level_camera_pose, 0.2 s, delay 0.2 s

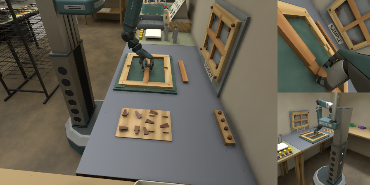R 55 537 918, 0 97 -23, 100 -2 -8, 11, tips 15 30 123, 15 67 125, 7 45 63. Base. Camera 1366, 1 62 79, 100 -1 0
R514634480500597477600498492011t500500500i500500500m500500500 B500500500

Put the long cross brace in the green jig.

R514634480499597477600499492018t500495500i500506500
